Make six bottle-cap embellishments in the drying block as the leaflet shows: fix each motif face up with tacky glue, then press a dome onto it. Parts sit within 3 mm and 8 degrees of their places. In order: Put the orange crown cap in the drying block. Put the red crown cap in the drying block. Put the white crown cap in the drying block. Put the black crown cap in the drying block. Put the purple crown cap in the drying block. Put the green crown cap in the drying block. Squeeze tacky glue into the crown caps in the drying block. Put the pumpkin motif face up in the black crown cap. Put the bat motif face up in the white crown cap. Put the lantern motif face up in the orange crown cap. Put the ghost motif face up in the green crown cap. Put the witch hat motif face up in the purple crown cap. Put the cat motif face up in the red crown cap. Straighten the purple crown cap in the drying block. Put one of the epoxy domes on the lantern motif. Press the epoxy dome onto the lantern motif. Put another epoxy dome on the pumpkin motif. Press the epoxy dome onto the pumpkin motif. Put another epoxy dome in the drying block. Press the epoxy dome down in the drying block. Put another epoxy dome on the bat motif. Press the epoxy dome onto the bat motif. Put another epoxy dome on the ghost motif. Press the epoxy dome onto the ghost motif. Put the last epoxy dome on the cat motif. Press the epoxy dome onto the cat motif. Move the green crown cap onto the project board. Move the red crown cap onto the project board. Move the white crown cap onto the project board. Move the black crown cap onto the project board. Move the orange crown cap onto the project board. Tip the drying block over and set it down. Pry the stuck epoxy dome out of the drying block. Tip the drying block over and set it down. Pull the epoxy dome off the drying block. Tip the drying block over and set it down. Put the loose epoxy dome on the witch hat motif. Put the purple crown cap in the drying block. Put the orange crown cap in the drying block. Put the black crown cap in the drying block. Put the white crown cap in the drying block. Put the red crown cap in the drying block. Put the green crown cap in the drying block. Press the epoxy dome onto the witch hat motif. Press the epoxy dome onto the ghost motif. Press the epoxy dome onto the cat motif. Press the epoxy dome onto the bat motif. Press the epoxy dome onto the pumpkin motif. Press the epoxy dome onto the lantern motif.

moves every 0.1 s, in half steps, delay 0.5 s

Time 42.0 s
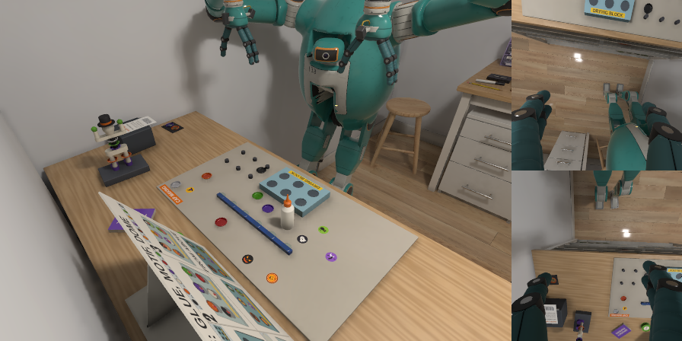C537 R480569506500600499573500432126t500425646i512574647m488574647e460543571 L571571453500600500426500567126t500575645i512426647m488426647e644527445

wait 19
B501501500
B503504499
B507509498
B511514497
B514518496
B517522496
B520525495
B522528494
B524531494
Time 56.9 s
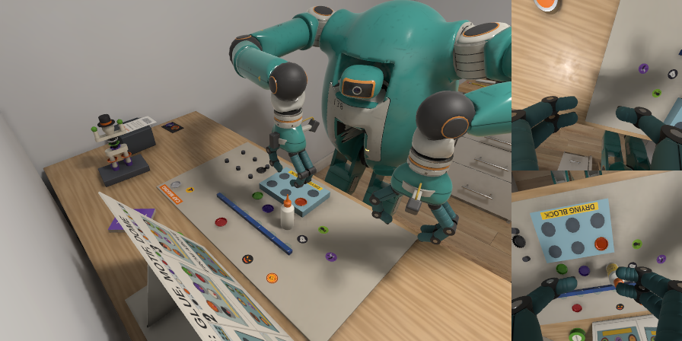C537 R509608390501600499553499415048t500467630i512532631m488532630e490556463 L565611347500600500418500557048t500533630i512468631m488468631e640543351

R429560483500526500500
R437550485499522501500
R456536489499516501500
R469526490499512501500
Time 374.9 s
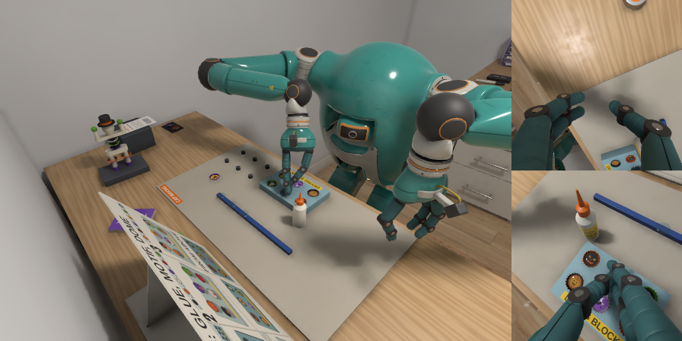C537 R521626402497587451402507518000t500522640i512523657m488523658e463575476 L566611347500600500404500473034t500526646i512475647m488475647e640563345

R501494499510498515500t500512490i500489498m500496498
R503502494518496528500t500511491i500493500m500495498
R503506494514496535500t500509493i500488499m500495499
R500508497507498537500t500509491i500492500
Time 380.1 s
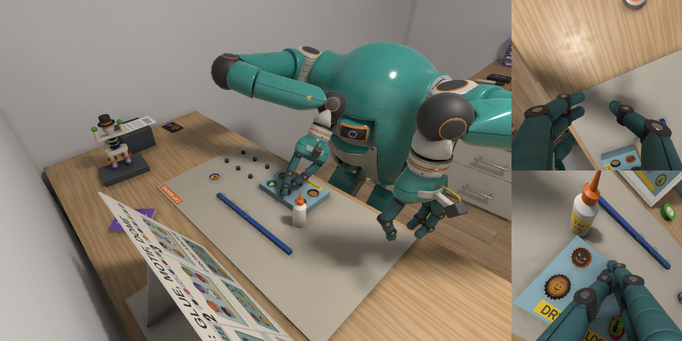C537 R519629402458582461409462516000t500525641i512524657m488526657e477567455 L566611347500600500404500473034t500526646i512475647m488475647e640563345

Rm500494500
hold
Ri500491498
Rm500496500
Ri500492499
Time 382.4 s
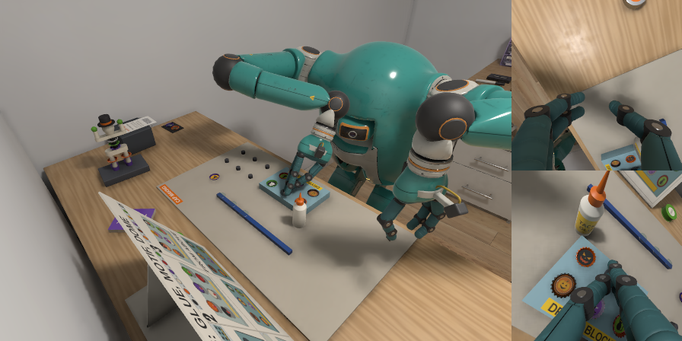C537 R521629402458582461409462516000t500524640i512525658m488525657e478567454 L566611347500600500404500473034t500526646i512475647m488475647e640563345

R503500500t500508493i500495500m500494499
Rt500506494m500493499
Rt500508493m500493499
hold
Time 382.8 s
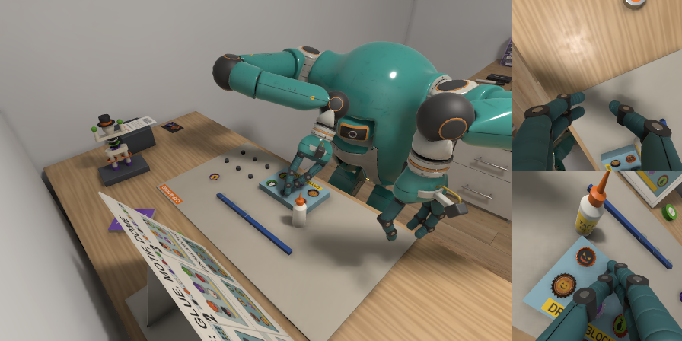C537 R521629402458582461409462516000t500525639i512524656m488526657e478567454 L566611347500600500404500473034t500526646i512475647m488475647e640563345

Ri500495499m500494499
Rm500493499
Rm500494499
Rm500493499
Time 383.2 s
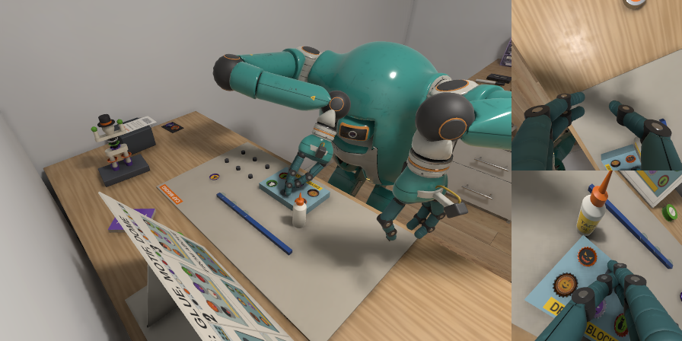C537 R522629402458582461409462516000t500525639i512524656m488525657e479567454 L566611347500600500404500473034t500526646i512475647m488475647e640563345

R503502500m500494500
Rt500508492
Ri500495500m500493500
R500500500500500500500m500493499
Rt500509492i500494499m500495499
Rt500508493i500495499
Rt500508494i500496499m500494499
Rt500509493i500495499
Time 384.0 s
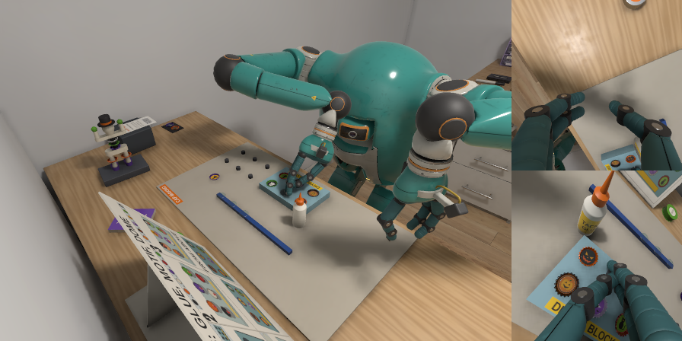C537 R522629402458582461409461516000t500524639i512524657m488526657e479567453 L566611347500600500404500473034t500526646i512475647m488475647e640563345

R500496500t500508494i500496499
R500490500t500509492m500494499
R501480499505500494500t500507493
R504470496511502488500i500495500m500494499
R505460494515502484500
R508456494516502482500m500495500
R508456497514500483500i500496500e499476510
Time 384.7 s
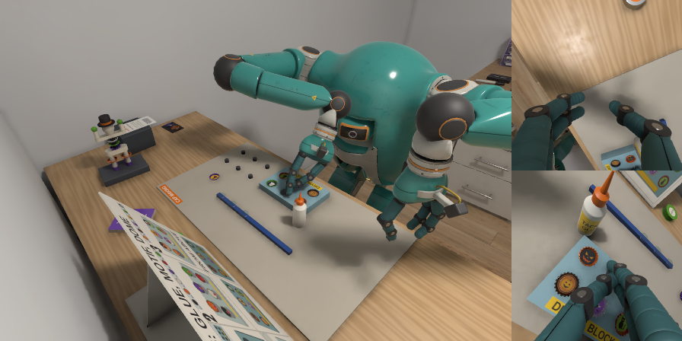C537 R522629402458582461409462516000t500525639i512523656m488525657e479567453 L566611347500600500404500473034t500526646i512475647m488475647e640563345

R506464497512500484500i500495499
R503478497i500496499
R501494499503500497500t500510492
Rt500508493m500496499
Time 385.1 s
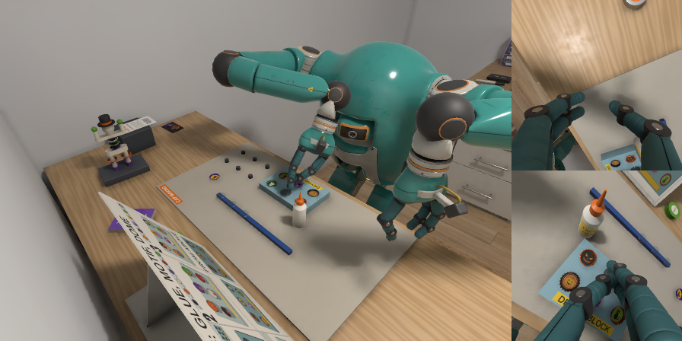C537 R523623401464588468407467514000t500524639i512523656m488524656e478564455 L566611347500600500404500473034t500526646i512475647m488475647e640563345

R500500500i500496500
R493500499t500508493
R467504488496500493500m500495499
R441510478492502485500t500508494i500495499
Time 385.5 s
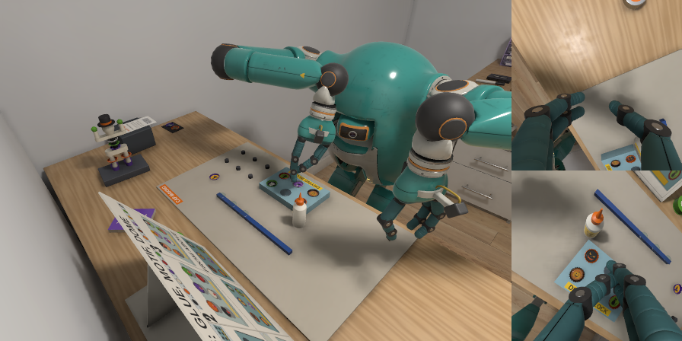C537 R525615401474594476404477512000t500524639i512523656m488524657e478561457 L566611347500600500404500473034t500526646i512475647m488475647e640563345

R434520477488502478500i500496499
R446534479486502476500i500496499
R468546487490500485500
R489550495m500495500
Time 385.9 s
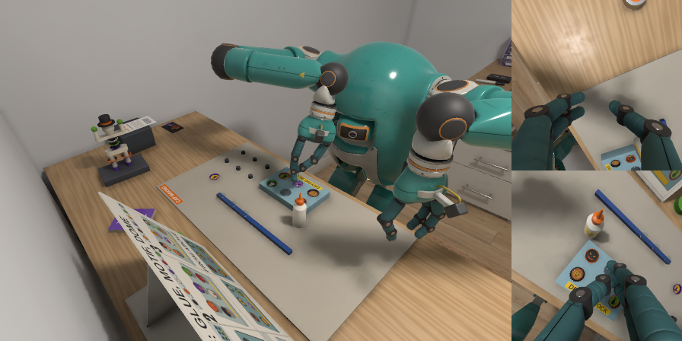C537 R524615401475594476403477512000t500524639i512523657m488524656e476562459 L566611347500600500404500473034t500526646i512475647m488475647e640563345

R499542499t500507493i500495500
R503528500
R501514501
R501504501m500496500
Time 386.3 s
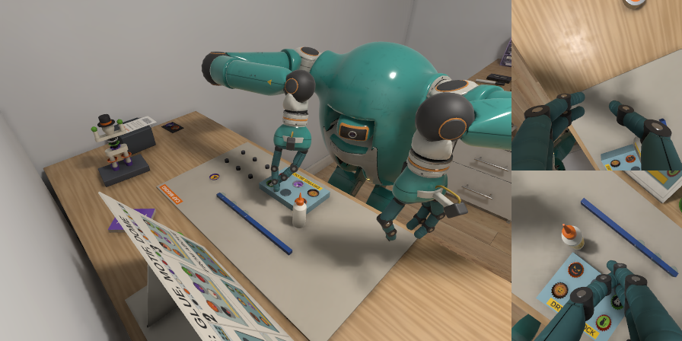C537 R511621396489594468401494515000t500525639i512523656m488524656e467572470 L565611347500600500404500473034t500526646i512475647m488475647e640563345

Ri500496500m500495499
Ri500496499m500496499
hold
R503500503t500510492m500496499
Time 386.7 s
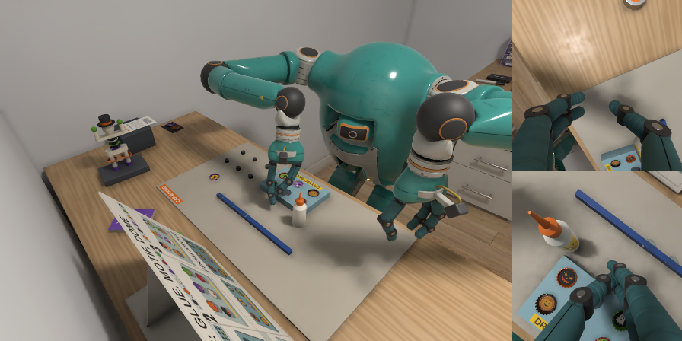C537 R511629395490594467401495514000t500524639i512523657m488524657e466576470 L566611347500600500404500473034t500526646i512475647m488475647e640563345

R506500505t500511492i500495499
R504498504t500509494i500496499
Rt500510492m500495500
R500500500t500511490
Rt500508493
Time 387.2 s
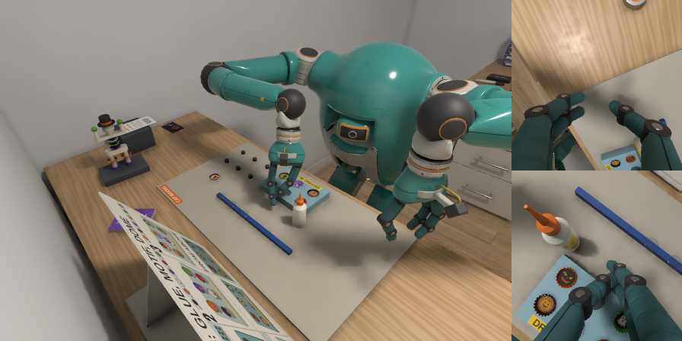C537 R511629395490594467401495514000t500524639i512523656m488523656e466576470 L566611347500600500404500473034t500526646i512475647m488475647e640563345

Rt500506494i500495499m500494499
Rt500506495
Ri500495499m500495499e500494500
R503500503t500507494m500495499
hold
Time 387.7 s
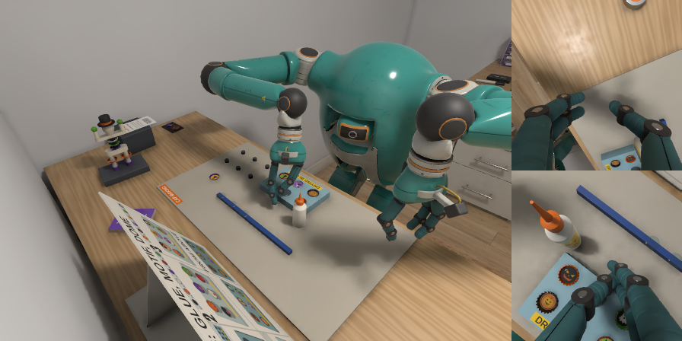C537 R512629396490594467401495514000t500525639i512523656m488524657e466576470 L566611347500600500404500473034t500526646i512475647m488475647e640563345

R503500503i500495500
R501500501m500495500
Rt500507493
Ri500495500
Rt500507494m500494499
hold
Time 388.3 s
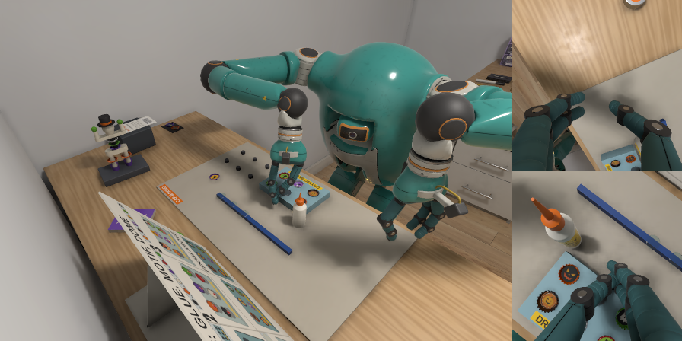C537 R512629396490594467401494514000t500525639i512523656m488524656e466575470 L566611347500600500404500473034t500526646i512475647m488475647e640563345

Ri500496499m500495499
R501500501t500509493i500495499m500496500
R503500503i500496499
Ri500496499
Rm500494499
Ri500495499m500495499
Rt500508494m500494499
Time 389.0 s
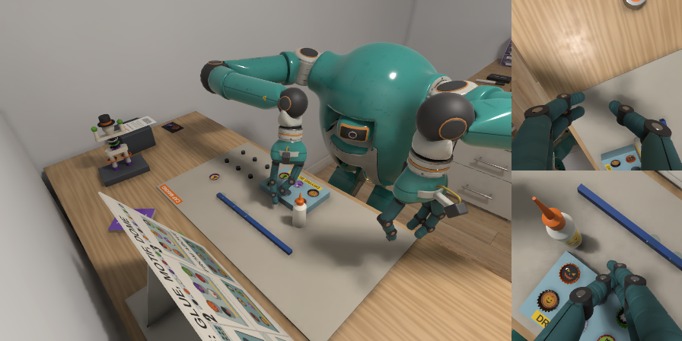C537 R512629397490594467401495514000t500524639i512523656m488523656e466575470 L566611347500600500404500473034t500526646i512475647m488475647e640563345

Rm500495499
Ri500495500
Rt500507493
R501500501t500507493
Rm500494499
R501500501
Ri500495499
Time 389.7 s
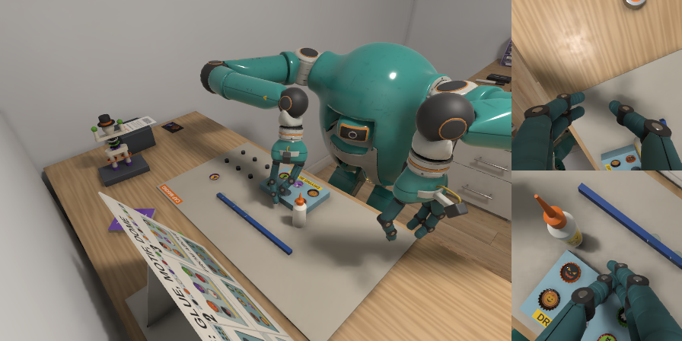C537 R513629397490594467401495514000t500525639i512524656m488525656e466575470 L566611347500600500404500473034t500526646i512475647m488475647e640563345

Rt500508494
hold
Ri500495499
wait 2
R501500501m500494500
R503500503
Rm500494500
Rt500507493
Ri500495500m500494499
Rm500493499
Rm500494499
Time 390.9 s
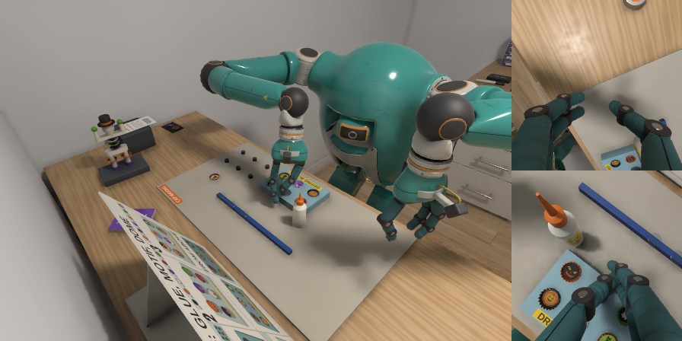C537 R513629397490594467401495514000t500526639i512524656m488526657e466575470 L566611347500600500404500473034t500526646i512475647m488475647e640563345

Rm500493498
Rm500494499
R503500503t500508494i500495499m500494498
hold
R503500503
Rm500493499
Ri500494499
Ri500494498
Rt500507495m500493500
hold
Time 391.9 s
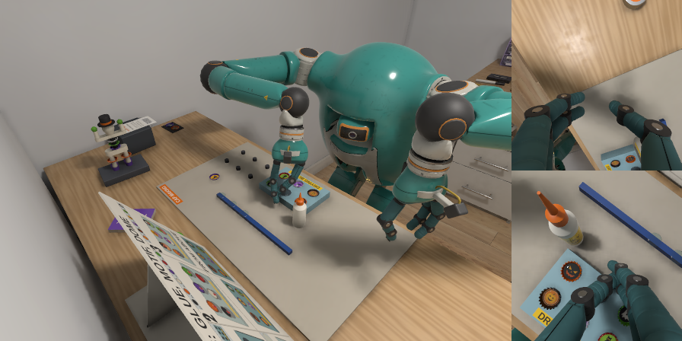C537 R513629397490594467401494514000t500526638i512525656m488526655e466575470 L565611347500600500404500473034t500526646i512475647m488475647e640563345

Ri500494499
R503500503t500506494
R504500504i500494500
R504500504
Rt500507494m500490498
Rm500487497
hold
Rm500489498
Ri500494499m500492499
Rm500493499
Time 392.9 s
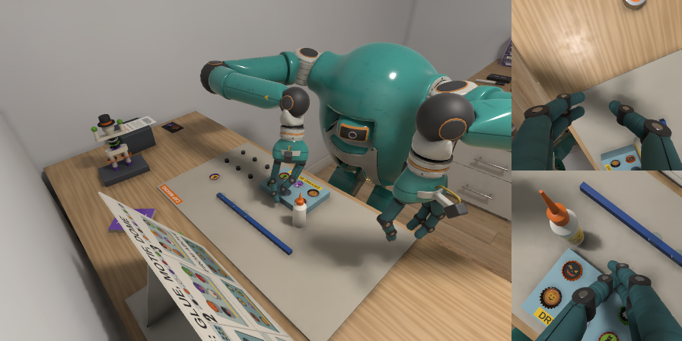C537 R513629397490594467401494514000t500526638i512525656m488527656e466575470 L565611347500600500404500473034t500526646i512475647m488475647e640563345

R504500504
R506500505
Rm500493500
Rt500507495i500494498m500492500
hold
Ri500494499
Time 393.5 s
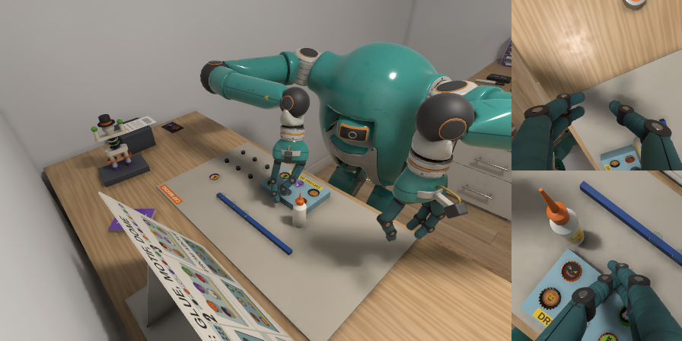C537 R513629398490594467401494514000t500526638i512524656m488526656e466575470 L566611347500600500404500473034t500526646i512475647m488475647e640563345

Rt500506494m500488498
hold
R501500501m500485497
R496500496t500507493i500494500m500484497
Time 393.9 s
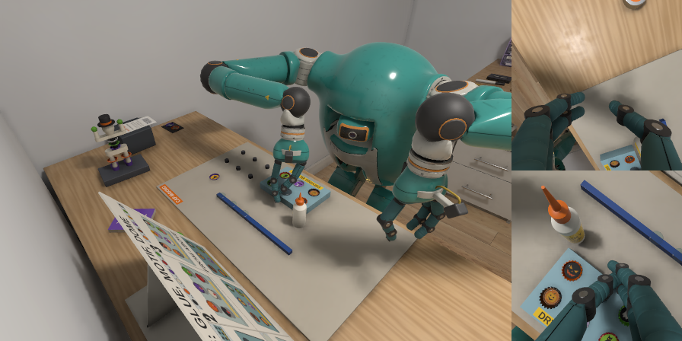C537 R514629398490594467401494514000t500527638i512524655m488528657e466575470 L566611347500600500404500473034t500526646i512475647m488475647e640563345

R491498492t500507493m500489498
R488494489m500493499
R488490489i500494500m500495499
R493476493
R497464497t500508494i500495500
R499472499
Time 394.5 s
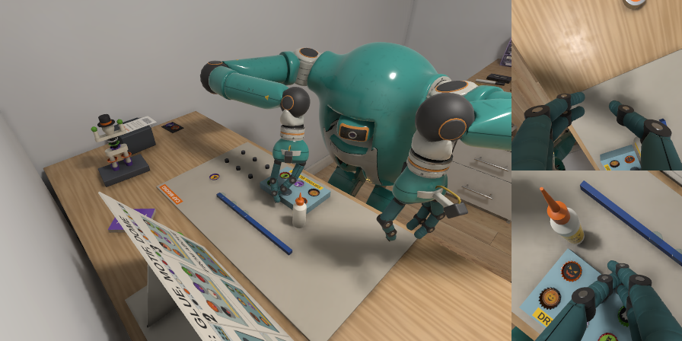C537 R513629397490594467401495514000t500526638i512524655m488524656e466576470 L566611347500600500404500473034t500526646i512475647m488475647e640563345

Ri500495499
hold
Ri500493498
R500496500i500494499m500494500
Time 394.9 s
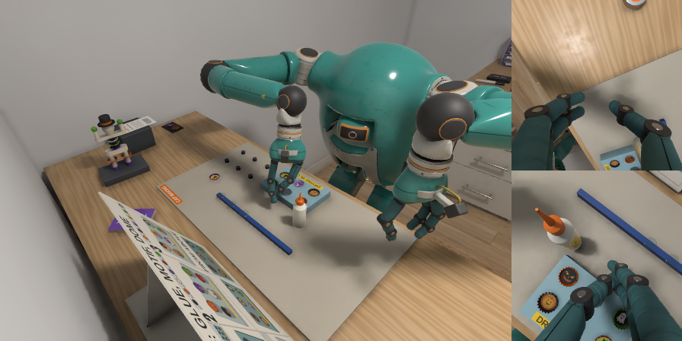C537 R511625396490594467401495514000t500525638i512524656m488524655e466573470 L566611347500600500404500473034t500526646i512475647m488475647e640563345

R500476500t500507494i500494499
R497456503i500494499m500494500e503468506
R489452515503494503500
R477456530506484505500
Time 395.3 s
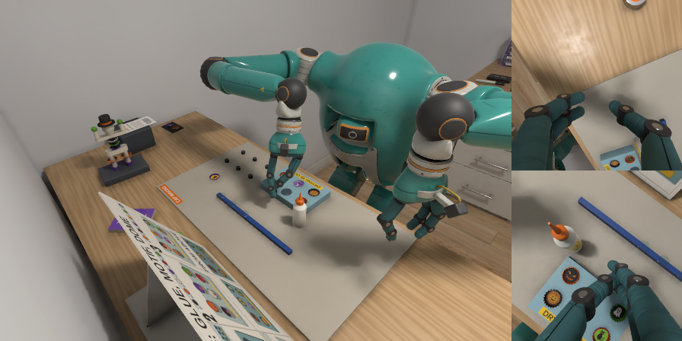C537 R511623396490594467401495514000t500526638i512524656m488524655e466573470 L566611347500600500404500473034t500526646i512475647m488475647e640563345

R458460557510470507500m500494499
R440462581514460508500
R431476594517454508500t500507493
R428492597519450509500i500494500m500494499
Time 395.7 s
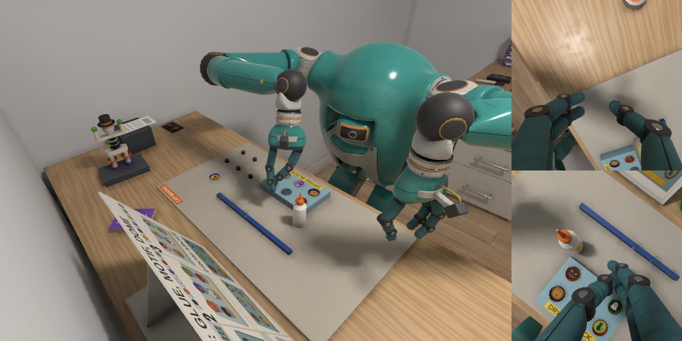C537 R510615397490594467401494513000t500526638i512524656m488525656e466567472 L566611347500600500404500473034t500526646i512475647m488475647e640563345

R428500597517448508500
R427502599519448506500e492496611
R427500599517448505500i500495499m500494499e501498608
R428500597516446504500e508502603
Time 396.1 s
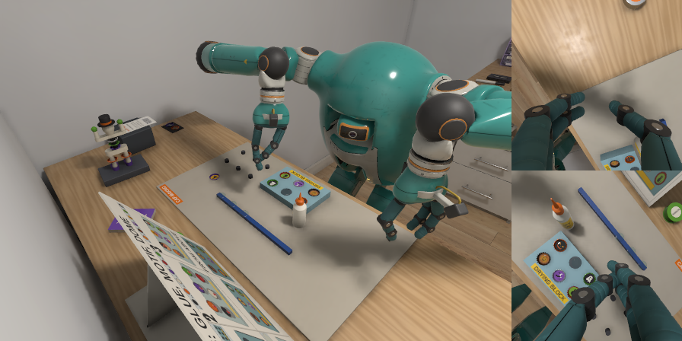C537 R498608413492596474402488484000t500526638i512524655m488525656e461564489 L566611347500600500404500473034t500526646i512475647m488475647e640563345

R428502597517446502500m500495498e514500596
R428500597517448502500i500495499e521494591
R431504594516450501500t500508494
R435510587514452500500m500494499
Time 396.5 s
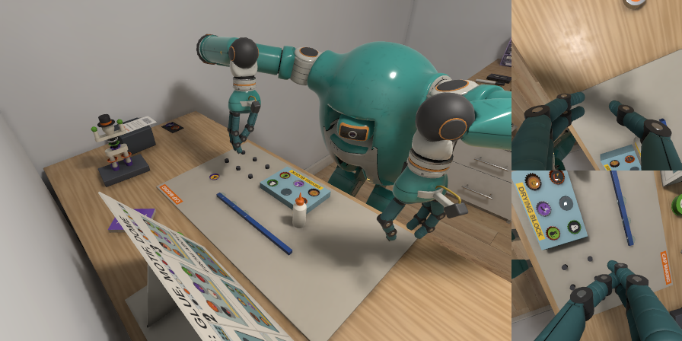C537 R483608435496599484417487446000t500525638i512524656m488524656e459565513 L566611347500600500404500473034t500526646i512475647m488475647e640563345

R453512565510464498500m500494500
R470510541507476498500i500494499
R485506519m500494500
R495502506501496501500m500494500
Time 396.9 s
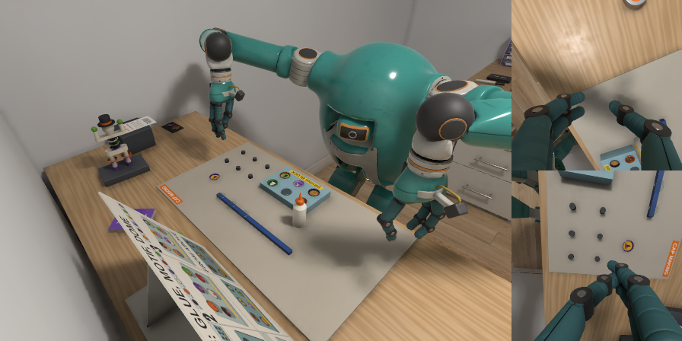C537 R467609457498600494444494417000t500526638i512524656m488524655e463564534 L566611347500600500404500473034t500526646i512475647m488475647e640563345

R500500500t500507494i500494498
Ri500494499m500494500
Rt500503497i500495499m500493499
Rt500492505i500507501m500504501
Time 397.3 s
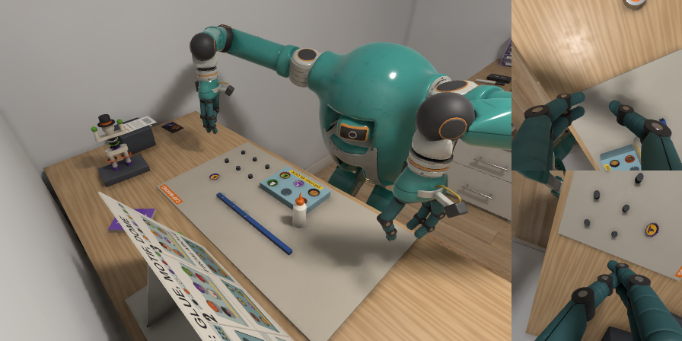C537 R460611468500600499461500408000t500526638i512524655m488525655e466564541 L566611347500600500404500473034t500526646i512475647m488475647e640563345

Rt500464516i500523501m500521500
Rt500430517i500538498m500537497
Rt500410505i500547491m500545491
Rt500427493i500532491m500531492
Rm500517494
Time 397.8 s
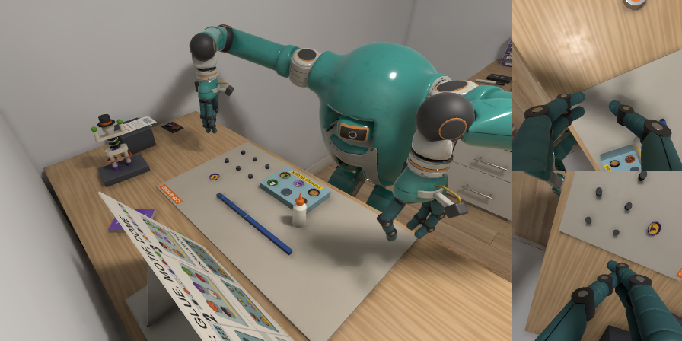C537 R460611468500600500461499408000t500525639i512524655m488525656e467564541 L566611347500600500404500473034t500526646i512475647m488475647e640563345

Rt500483494i500509496m500510496
Rt500495498m500507497
Rt500503500i500502497m500498498 L497498500
Rt500512500i500492497m500488499 L485494505500498500500
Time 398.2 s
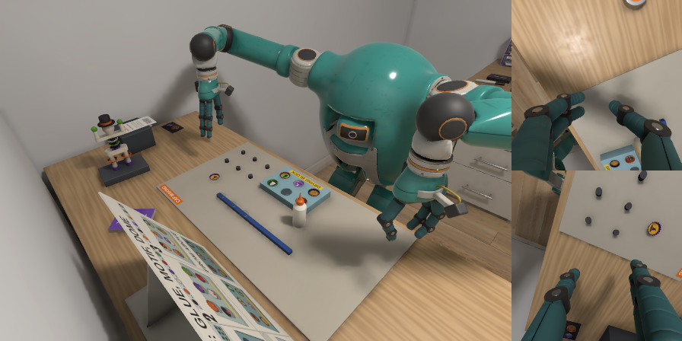C537 R460611468500600500461499408096t500451655i512564652m488564653e466564541 L566611347500600500404500473034t500526646i512475647m488475647e640563345

L466488510500494500500
Rt500508499 L438492516500490500500
Rt500507499i500493499m500492499 L413498523500488500500
Rt500507499i500490499m500491499 L399500529500486500500
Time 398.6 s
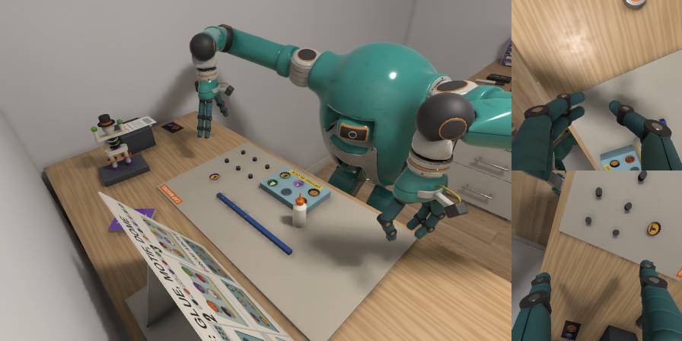C537 R460611468500600500461499408126t500424646i512572649m488575648e466564541 L565611347500600500404500473034t500526646i512475647m488475647e640563345

Rt500507499i500489499m500490499 L396500532500484500500e391504494
Rt500507500i500489500m500489500 L396500535499484501500e393498504
Rt500507500i500487497m500488498 L398500539499484501500
Rt500507500i500487493m500488494 L401508544500484500500
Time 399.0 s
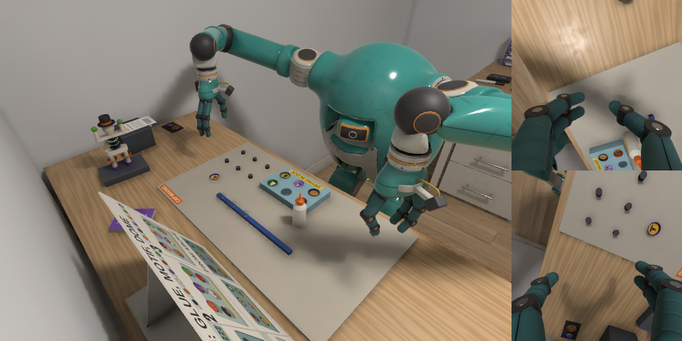C537 R460611468500600500461500408107t500437646i512562647m488561647e466564541 L553609350500600500406500467034t500526646i512475647m488475647e626565341

Rt500508500i500487488m500488489 L404518547499484501500
Rt500508498i500488487m500488486 L405532551499484501500
Rt500509495i500495493m500490490 L407544555499484501500
Rt500509491i500497495m500496494 L409552560499484501500
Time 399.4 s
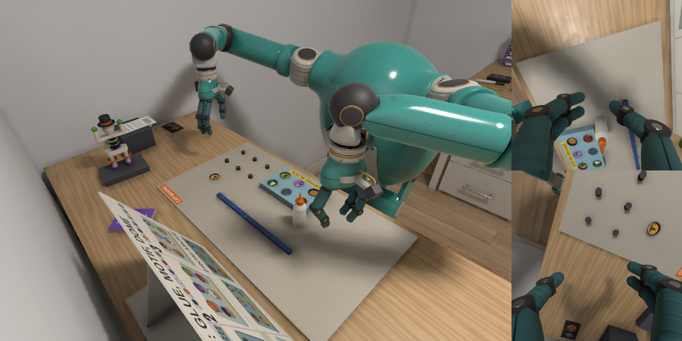C537 R460611468500600500461500408085t500446646i512547646m488548646e467564541 L530609358500600500410500456034t500526646i512475647m488475647e601565342

Rt500510488i500498498m500498498 L410554564500484503500
Rt500511491i500501500m500498499 L416552564500484503500
Rt500505500i500499499m500497499 L423550559500486503500
Rt500496504i500498500m500499500 L443536546500490500500
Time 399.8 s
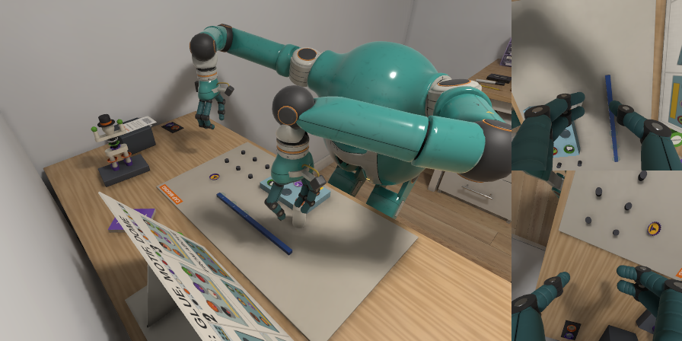C537 R460611468500600500461500408058t500456644i512531633m488531633e467564541 L509616369501600500417501445034t500526646i512475647m488475647e579569349

Rt500499498 L466522528500494500500
Rt500502494 L485510513
Rt500505494 L496504504
Rt500501499i500499500m500499500
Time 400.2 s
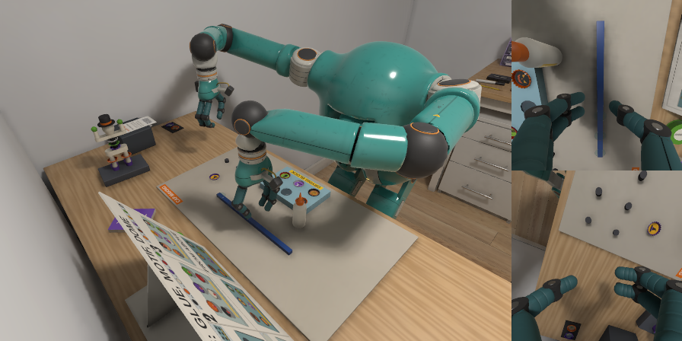C537 R460611468500600500461500408045t500468633i512531631m488529630e467564541 L490627383500600500424500435034t500526646i512475647m488475647e561575360

Rt500502500i500497499m500498499
Rt500502499i500500499m500501500 L500502497
Rt500504498i500499499m500499500 L500514497
Rt500501499i500502500m500501500 L497524497499498501500
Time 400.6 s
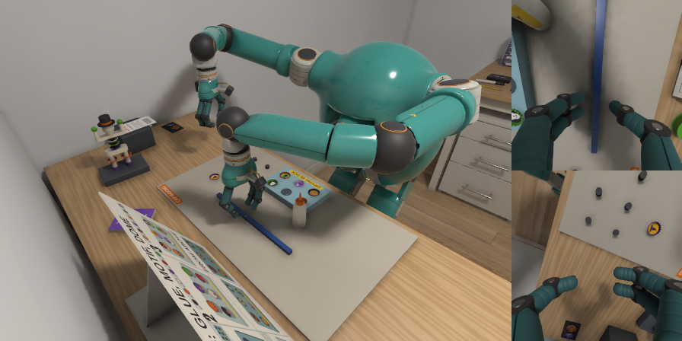C537 R460611468500600500461499408043t500468631i512528631m488528630e467564541 L485631387500600500426500433034t500526646i512475647m488475647e556576365

L499522499
Rm500501500 L500512500
Rt500499500
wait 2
Lt500491499i500508500m500508500
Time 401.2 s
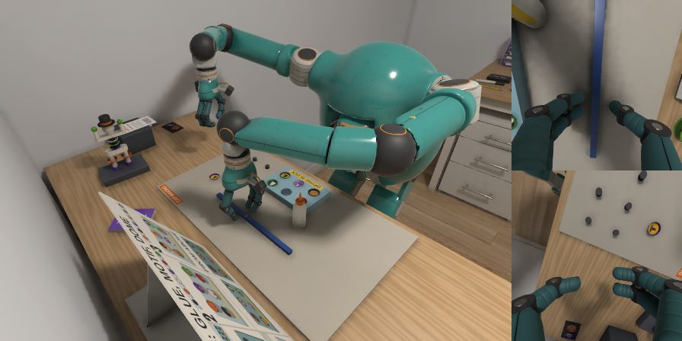C537 R460611468500600500461499408040t500471629i512528630m488528630e467564541 L485634387500600499426500433034t500526646i512475647m488475647e557578364

Lt500497499i500501500m500501500
Lt500495498i500503499m500504499
Lt500496499i500503499m500505499
hold
hold
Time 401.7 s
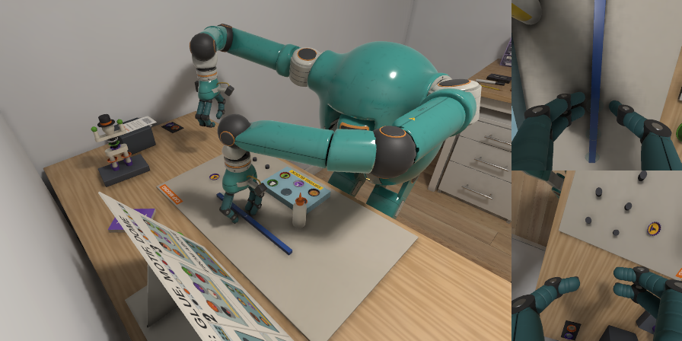C537 R460611468500600500461499408041t500470629i512529630m488529630e467564541 L485635387500600499426499433032t500525646i512476647m488476647e557578364

Lt500498500
Li500502500m500502500
hold
Lt500498500
